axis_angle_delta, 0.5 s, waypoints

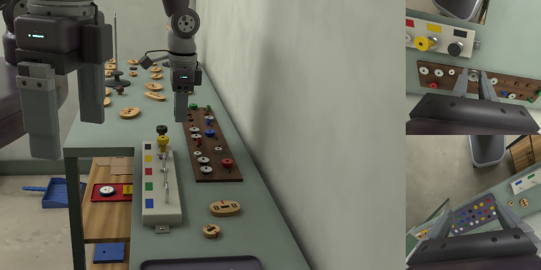R 353 -215 264, 0 0 -100, 0 100 0, 94. L 343 322 91, 0 1 -100, -33 94 1, 27. Base. Camera 572 -602 442, -17 91 -39, 98 20 5

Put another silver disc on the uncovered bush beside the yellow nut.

right position: 0.0 -0.1 0.0; rotation: 1.00 0.08 0.03 0.1
left position: 1.1 -16.2 0.8; rotation: -0.99 0.11 -0.08 0.4; gripper: 2.3
base: 0.0 0.0 0.0
